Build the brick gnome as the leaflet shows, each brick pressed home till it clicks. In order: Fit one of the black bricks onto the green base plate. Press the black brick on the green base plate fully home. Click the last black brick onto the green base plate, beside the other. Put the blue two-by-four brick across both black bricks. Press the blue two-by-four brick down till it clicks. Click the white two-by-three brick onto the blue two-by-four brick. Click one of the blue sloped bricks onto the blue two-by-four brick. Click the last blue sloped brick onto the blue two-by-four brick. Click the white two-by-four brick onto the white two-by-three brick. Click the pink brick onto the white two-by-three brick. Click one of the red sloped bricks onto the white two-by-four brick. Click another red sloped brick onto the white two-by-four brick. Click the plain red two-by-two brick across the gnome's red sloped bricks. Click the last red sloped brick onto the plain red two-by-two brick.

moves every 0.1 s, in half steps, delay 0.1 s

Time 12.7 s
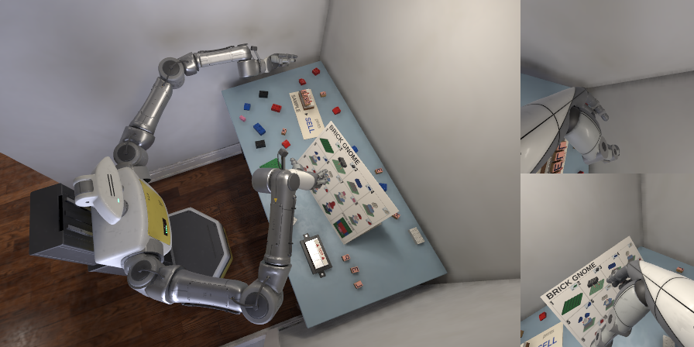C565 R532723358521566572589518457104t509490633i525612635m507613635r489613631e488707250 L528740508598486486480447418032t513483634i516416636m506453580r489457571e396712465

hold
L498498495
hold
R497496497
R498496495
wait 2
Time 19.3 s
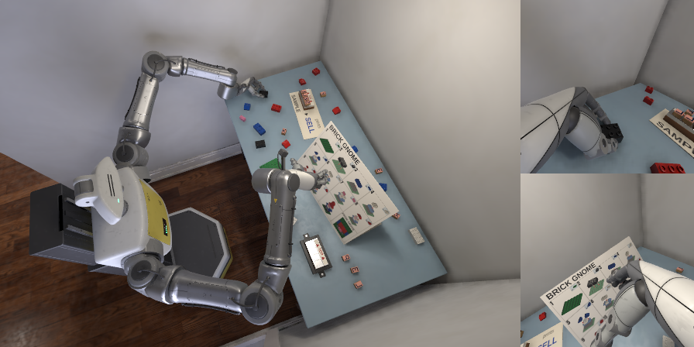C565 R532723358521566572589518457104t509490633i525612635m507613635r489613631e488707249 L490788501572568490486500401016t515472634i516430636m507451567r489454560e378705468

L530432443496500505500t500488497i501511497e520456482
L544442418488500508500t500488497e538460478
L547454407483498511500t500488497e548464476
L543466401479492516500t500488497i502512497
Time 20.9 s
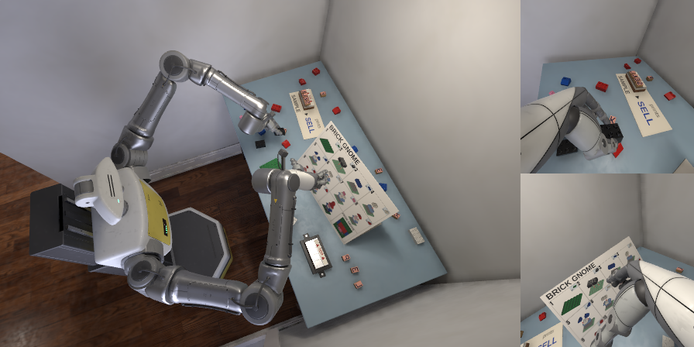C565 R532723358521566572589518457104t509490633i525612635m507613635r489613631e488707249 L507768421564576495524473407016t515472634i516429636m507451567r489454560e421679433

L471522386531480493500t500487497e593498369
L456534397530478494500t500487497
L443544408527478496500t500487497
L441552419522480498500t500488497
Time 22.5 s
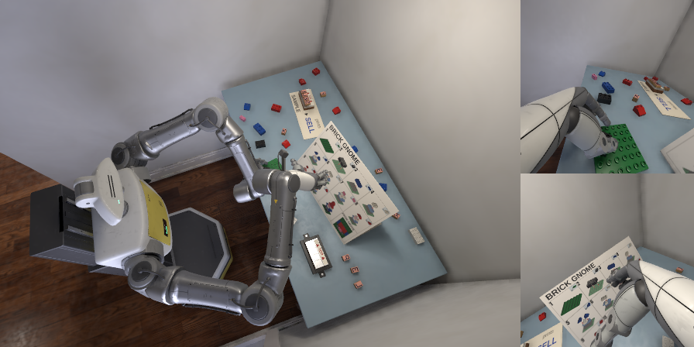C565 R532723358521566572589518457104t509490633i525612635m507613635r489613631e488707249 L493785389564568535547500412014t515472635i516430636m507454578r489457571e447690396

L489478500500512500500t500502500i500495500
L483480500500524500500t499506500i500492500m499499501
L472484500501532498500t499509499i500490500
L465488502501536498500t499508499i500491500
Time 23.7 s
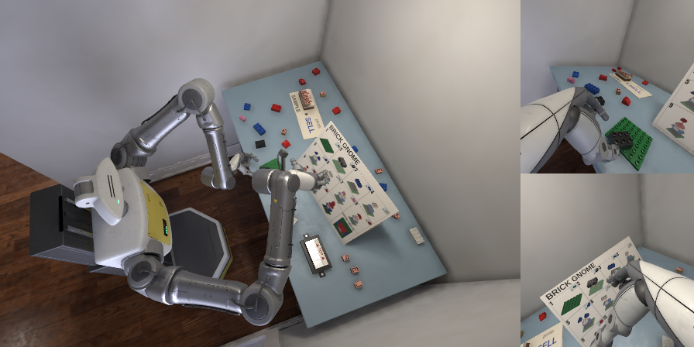C565 R532723358521566572589518457104t509490633i525612635m507613635r489613631e488707249 L479781387573568496494500400032t513482634i516416636m506453580r489457571e437677405

hold
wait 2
L497500503
hold
L497500503
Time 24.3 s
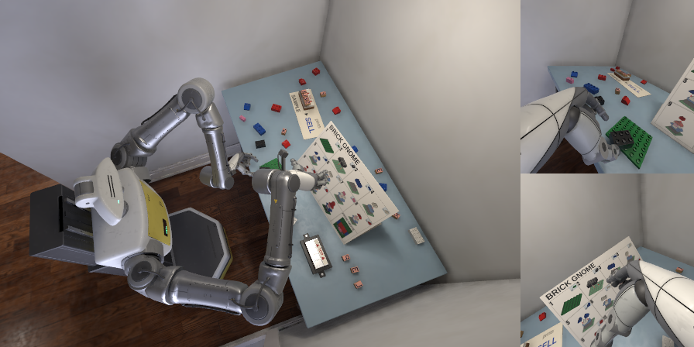C565 R532723358521566572589518457104t509490633i525612635m507613635r489613631e488707250 L479781387573568496494500400032t513482634i516416636m506453580r489457571e437677405

hold
hold
L515512499500504500500e507510498
L533526498500506500500e516522498
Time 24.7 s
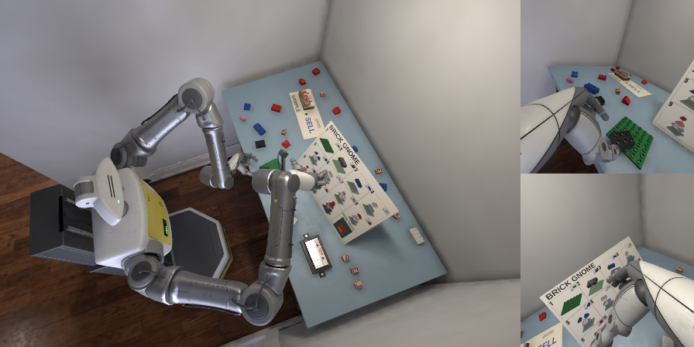C565 R532722358521566572589518457104t509490633i525612635m507613635r489613631e488707250 L480782387573568495494500400032t513482634i516416636m506453580r489457571e437677405

L542532497500506500500e520530499
L536526497498506499500t501498500i500502500e515526499
L524518499t501495501i500505500
L513510499i500505500
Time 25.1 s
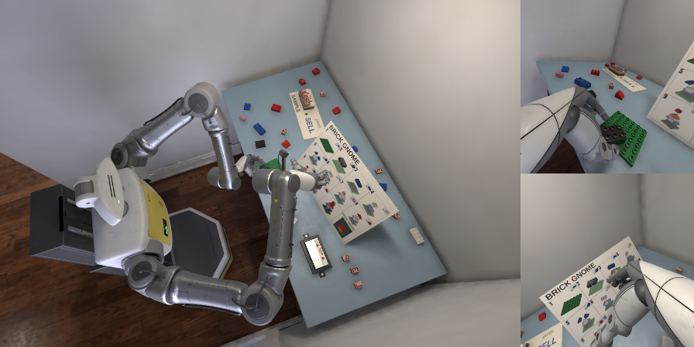C565 R532723358521566572589518457104t509490633i525612635m507613635r489613631e488707250 L488787387573568492490500401029t514480634i517418636m506453580r489457571e440682404

L504504500t501496500i500506500
L500502500i500503499
Lt500492498i500509498m500500499r500500499
Lt500498500i499503500m500500501r499500500
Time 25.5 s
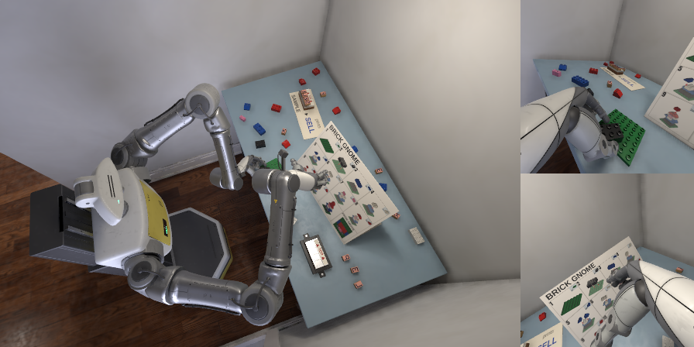C565 R532723358521566572589518457104t509490633i525612635m507613635r489613631e488707250 L489788387573568492490500401020t514475634i517424635m506453579r489457571e441683404

Lt500497501i499502501r500500501
Lt500503501i500502501r500500501
Lt500499500i500502500
Lt501491498i501509498m500500499r500500498
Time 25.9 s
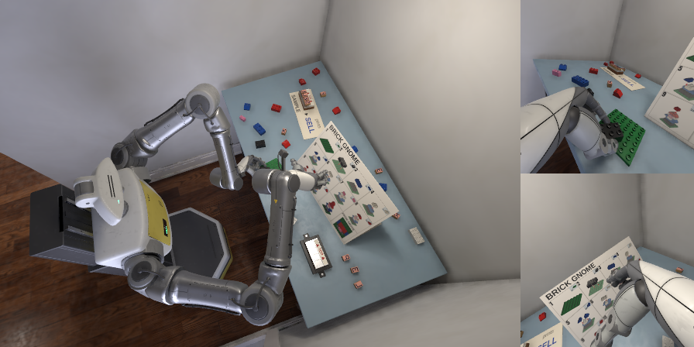C565 R532723358521566572589518457104t509490633i525612635m507613635r489613631e488707249 L489788387573568492490500401018t514474634i517427636m506453580r489457572e441683404

Lt501497500i500503500m501500500r500500499
Lt500497499i500504499
Lt500491498i501510497m500500498r500500499
Lt501484496i502516495m500500496r500500497
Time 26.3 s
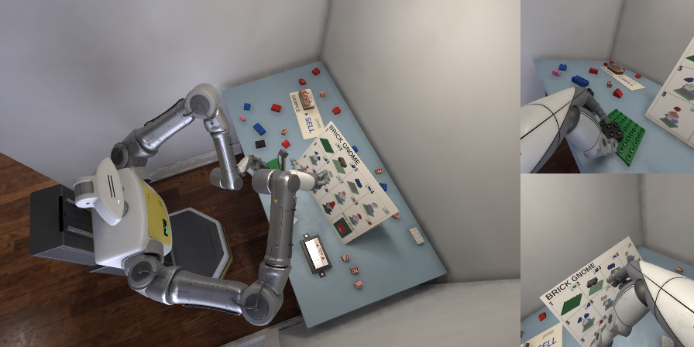C565 R532723358521566572589518457104t509490633i525612635m507613635r489613631e488707249 L489788387573568492490500401015t515472634i516429635m507453580r489457570e441683404

Lt501482495i502516495
Lt501482495m500500497r500500497
Lt501483496m500500497r500500497
Lt501483496i503516496m500500497r500500497
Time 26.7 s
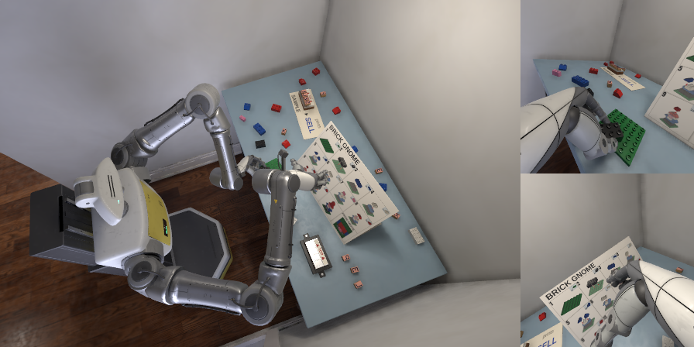C565 R532723358521566572589518457104t509490633i525612635m507613635r489613631e488707250 L489788387573568492490500401014t515471634i516429635m507453575r489457566e441683404

Lt501483496m500500497r500499497
Lt501483495m500500497r500499497
L498492499500496500500t501484496m500500497r500499497
L498480499500492500500t501485496m500500497
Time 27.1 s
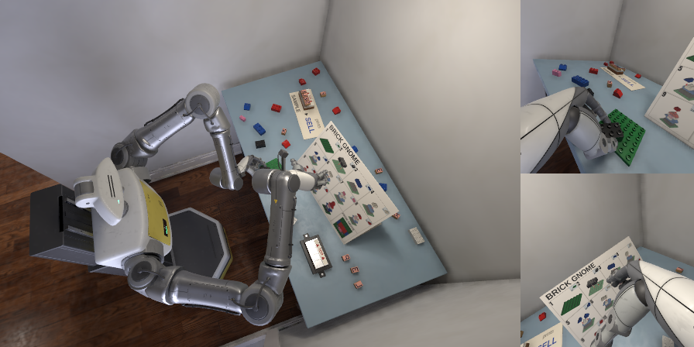C565 R532723358521566572589518457104t509490633i525612635m507613635r489613631e488707249 L489788387573568493491500400014t515471634i517429635m507453571r489456562e441683404

L500472500500484500500t501485496i502515495m500499497r500499498
L502474501499474502500t500486496
L506480502499466502500t501486497i501515496m500499499r500498499
L507482505500464500500t501484496i501515496
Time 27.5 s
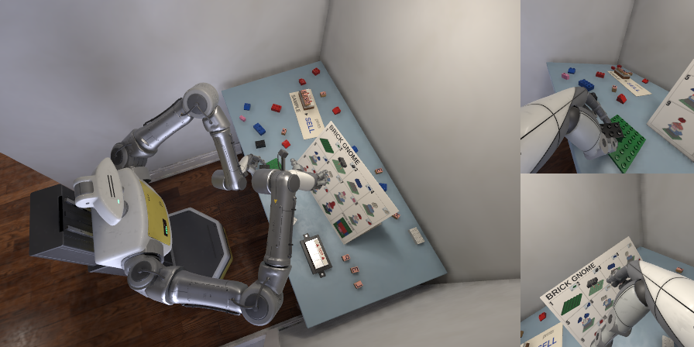C565 R532722358521566572589518457104t509490633i525612635m507613635r489613631e488707250 L490783387572569505507499400015t515472634i517429635m507452568r489454560e440681402

L507488503500464500500t501483495i501516495
L509494504500464500500t501484495i502516495
L509504504499464502500t501484496i503515496
L507512503499464502500t501484496
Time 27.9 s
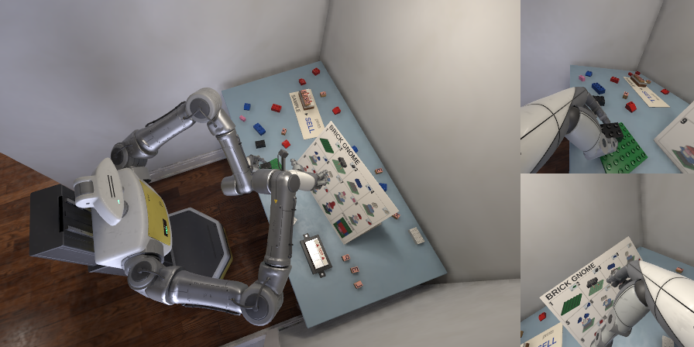C565 R532723358521566572589518457104t509490633i525612635m507613635r489613631e488707250 L491782389568569523533500405015t515471634i516429635m507452568r489453560e443685399

L508516501500470500500t501484496i503516495
L509516504500480500500t501484496
L507514505498490499500t501484496
L502506505498496499500t501483496i501516495
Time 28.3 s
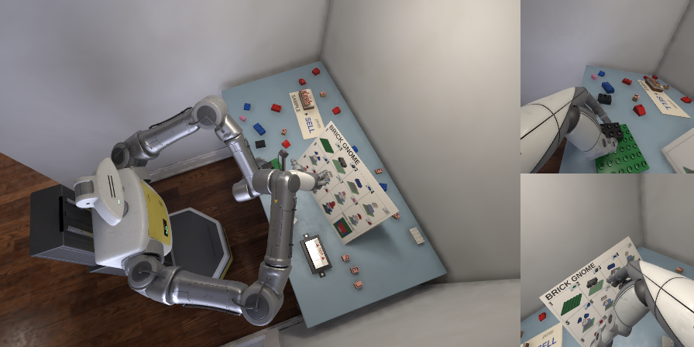C565 R532723358521566572589518457104t509490633i525612635m507613635r489613631e488707250 L493786390563570534547499412015t515471634i518429635m507452568r489453560e446690397

L499502502t501483495
Lt501483495
Lt501483495
Lt501483496
Lt501483496
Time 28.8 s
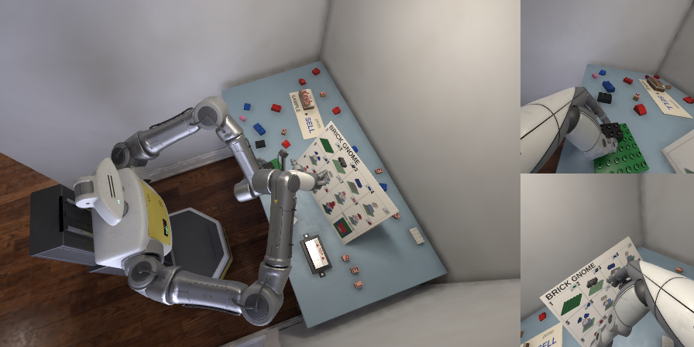C565 R532723358521566572589518457104t509490633i525612635m507613635r489613631e488707249 L494786390563570534548499412015t515472634i516429635m507452568r489453560e446691397

L501500503t501481495i503518495
L507502505503498499500t501481495
L509506505t501481495i503517495
L505508504t501483495
L500508504t500484496i502516495
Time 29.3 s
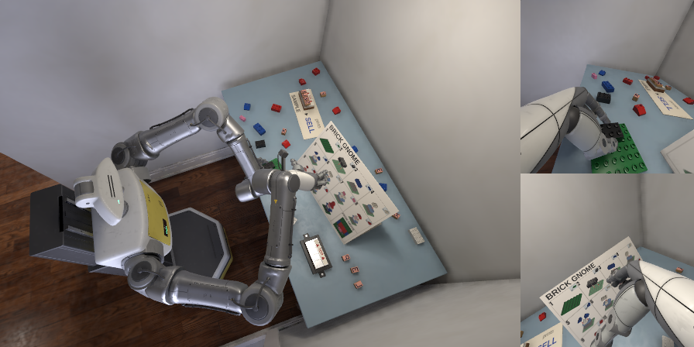C565 R532723358521566572589518457104t509490633i525612635m507613635r489613631e488707249 L495787391563569535549500413015t515471634i517429635m507452568r489453560e447692397

L499506504t500485496i502515495
L499504504t500485496i502515496
Lt500485496i502514496e501502496
L497502503t500484496i502516496
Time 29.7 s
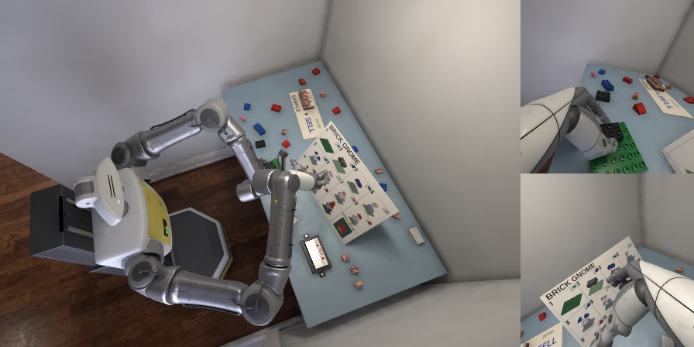C565 R532723358521566572589518457104t509490633i525612635m507613635r489613631e488707249 L495789391563569535548500413015t515471634i516429635m507452568r489453560e448693397

L497500501t500484496
Lt500484496
Lt501480495i504519494
L497500501t502469489i505530488m500500501r500500501
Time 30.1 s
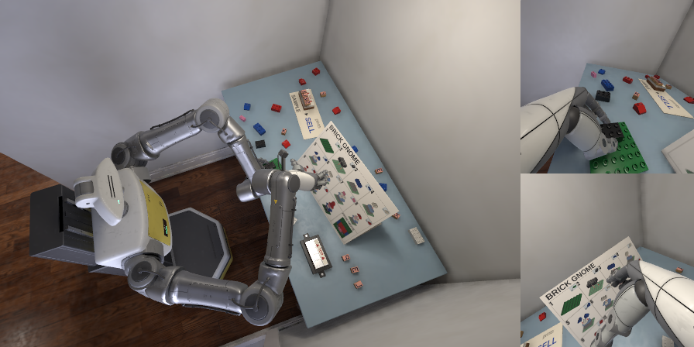C565 R532723358521566572589518457104t509490633i525612635m507613635r489613631e488707249 L495789391563569535548500413015t515471634i517429636m507452568r489453560e448693396

L497502501t503465486i506534484
Lt503465486i500535484m500499500
L497502501t503465486r500500499
L498506499t504465486m500500499
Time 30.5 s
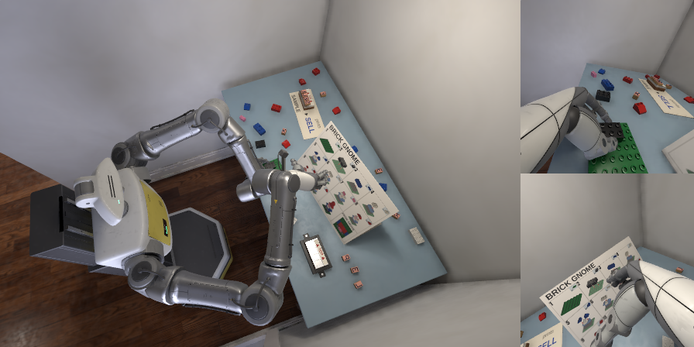C565 R532722358521566572589518457104t509490633i525612635m507613635r489613631e488707250 L495789391563569535548500412014t515470634i518430635m507451568r489453561e448693396

L498512499t504464485
L497518501t504465486
L497522501t504465486
L497520501t504465486
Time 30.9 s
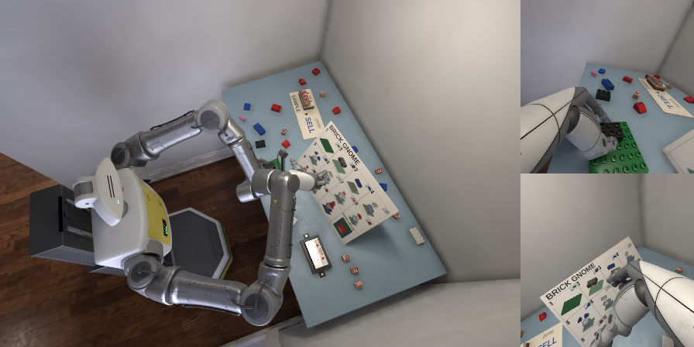C565 R532722357522566572589518457104t509490633i525612635m507613635r489613631e488707250 L495790391564568535548500412013t515470634i517429636m507451568r489453560e448694396

Lt504465486
L497520501499500504500t504465486
Lt504465486
L497518501t503473491i504528489
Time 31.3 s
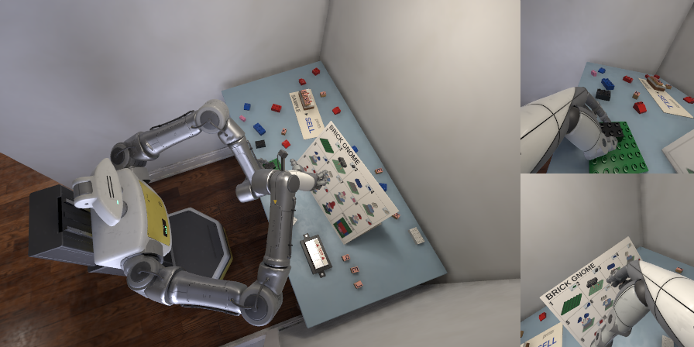C565 R532722357522566572589518457104t509490633i525612635m507613635r489613631e488707250 L495790391564568535548499412013t515469634i517429636m507451568r489453560e448694396

L497508501t501491498i501510498
L497500501t500501500i499500500
L499498502i499500500
L497498501t500501500i499500500
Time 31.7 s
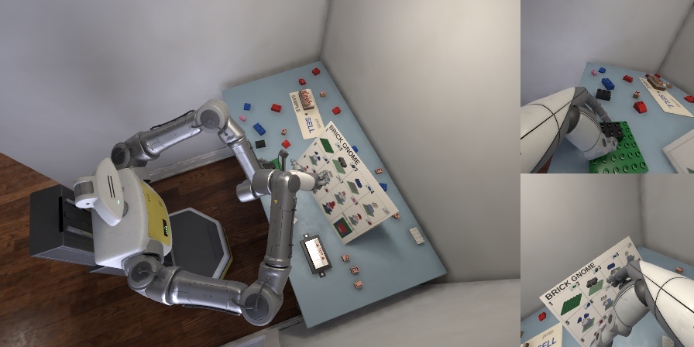C565 R532723358521566572589518457104t509490633i525612635m507613635r489613631e488707250 L495790391563569534548499413016t515471634i518427636m507451568r489453560e448694396

Lt500501500
L497494501t500503500i500498499
L499470502502500501500t499506500i500494499m500501504r500501503
L498446506506500502500t499508500i499493499m500501506r500503506
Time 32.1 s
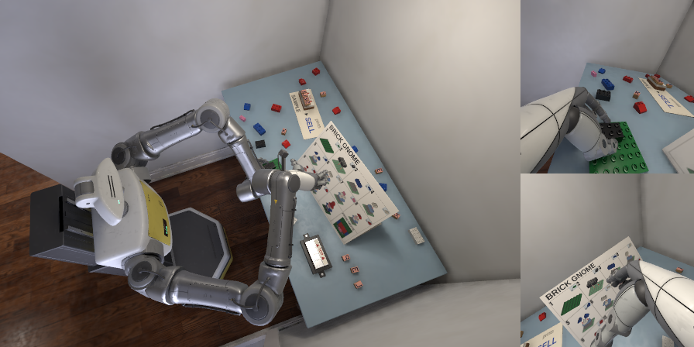C565 R532723358521566572589518457104t509490633i525612635m507613635r489613631e488707250 L495788391563569535548500412020t514474634i518424636m507452569r489454561e447692396

L486454525512500507500t499505500i499495500m500500506r500503507
L476482545516500508500t500502500i499499500m499500507r500502507
L482504540512500507500m499500506r500500505
L493514519t500499500m500501505
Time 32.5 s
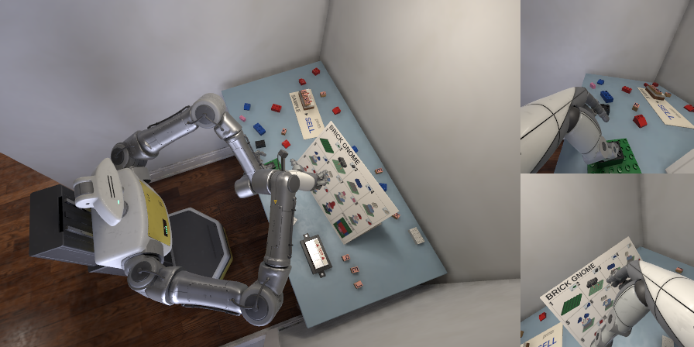C565 R532722358521566572589518457104t509490633i525612635m507613635r489613631e488707249 L492782398560569541548510413027t514479634i516420635m507453578r489457570e445688398

L497518503m500500502r500500502
L496520499m500500501
L496522499
L497526501t500501501
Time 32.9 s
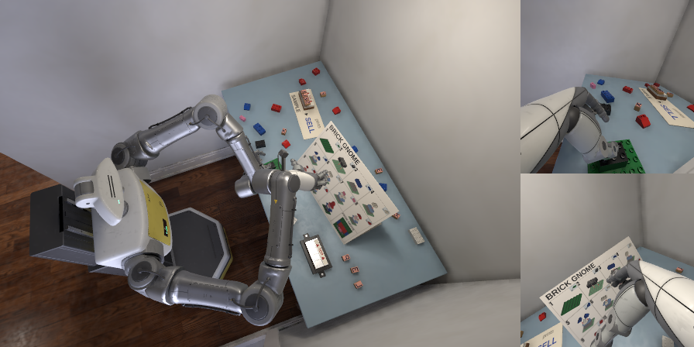C565 R532722357522566572589518457104t509490633i525612635m507613635r489613631e488707249 L492785398560568541548510413024t514476633i516420635m507453580r489457571e446691398

hold
L496524505t499505501
Lt499507502
Lt499508502
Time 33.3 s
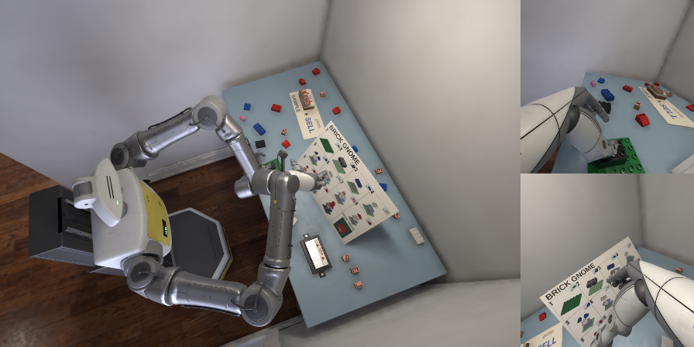C565 R532722357522566572589518457104t509490633i525612635m507613635r489613631e488707250 L493785397561568540548508413021t515474633i516420635m507453580r489457571e446691398

Lt499509502
Ri499500500m500493500r500498500 Lt498510502
Ri496500500m499472494r499479500 Lt498511502
Ri493500500m499446474r499445485
Ri493500499m500446451r500438458 Lt498512502
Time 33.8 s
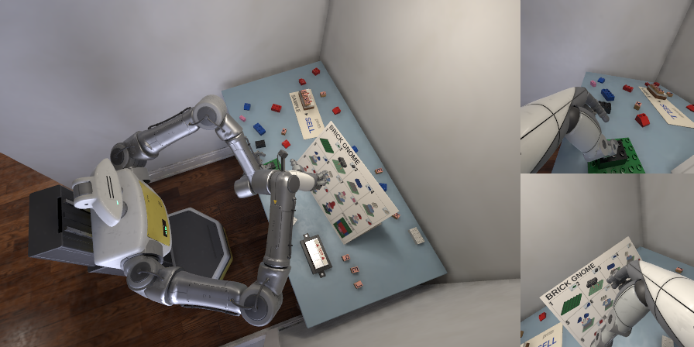C565 R532722357522566572589518457096t509490633i522612635m506591632r488598632e488707250 L492785397562568540548508413022t515474634i516420635m507453580r489457571e446691398

Rm501468458r501458444 Lt498513501
Ri498502499m501491478r502486459 Lt498514501
Rm501498492
Rm500499494r501500494 Lt498515502
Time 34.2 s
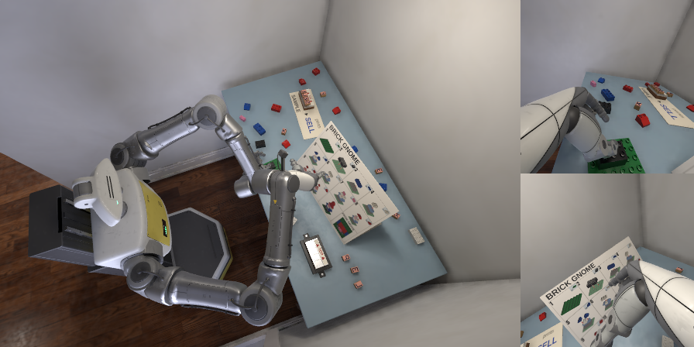C565 R532722357521566572589518457072t509490633i516609635m506548586r489543575e488707250 L492785398562568540548508413023t514475633i516420635m507453580r489457571e446691398

Rr500500498 L499522504
Rm500500498 L499512504t497516502
L499498504
L499478504505502504500t497517501
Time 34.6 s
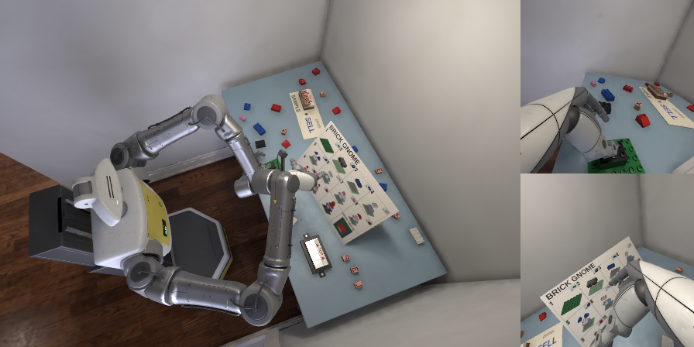C565 R532723358521566572589518457072t509490633i516609635m507547580r489543571e488707250 L492785398561568540548508413024t514477634i516420635m507453580r489457571e446690399

L500456500504506501500
L498424499503516499500t500502499e467436507
L496402500500528496500t502490499e448416518
L497392503498534493500t502488499
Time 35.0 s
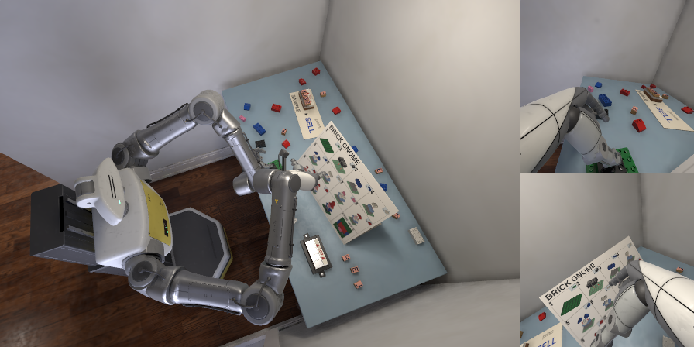C565 R532723358521566572589518457072t509490633i516609635m507547580r489543571e488707249 L493774398564568536541510409037t512490635i516420635m507453580r489457571e439678400

L496392505498536493500
L500392504498536493500t501496500
R497502503t501504501i500499500 L502392505498538493500
R486514514501496498500t501507501i500496500 L505392510497538492500e401442563
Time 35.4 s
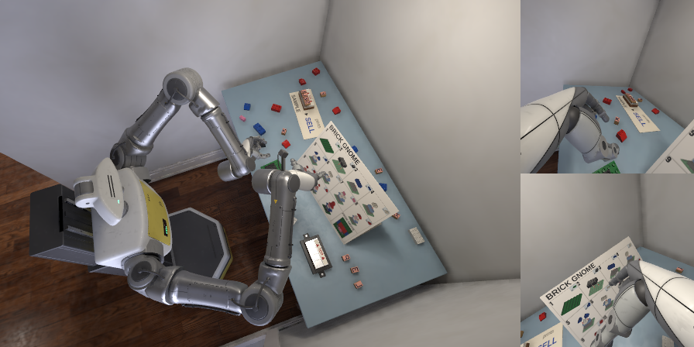C565 R532722358521566572589518457072t509490633i516609635m507547580r489543571e488707250 L493752398574565517517507402027t514480634i516420635m507453580r489457571e421662411

R474532529499492497500t502509501i500494500 L509394516497538492500e396456569
R459552544500486496500t502510500i500494499 L521398529496536494500e399476579
R451566556500482494500t502510500 L535410542494536493500e409500587
R445576565501478492500t502509500i500498498 L551434558494536493500e428520586
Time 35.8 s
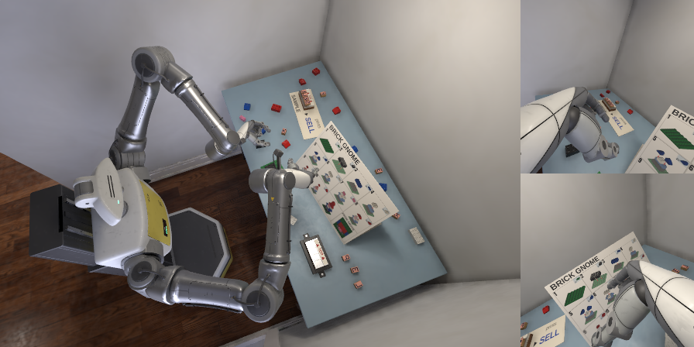C565 R526730364518565574592516464054t511502634i516598637m507547580r489543571e490712253 L497731401578562495491504400027t514479634i516420635m507453580r489457571e400655426

R444576566501476492500t501503500i500497499 L556456567494534493500e449534577
R443578566502476494500t501503500 L550474560496526494500
R441576563502478494500i499496500 L537482544498518495500
R442576561503478493500t500503500i500496500 L520490521
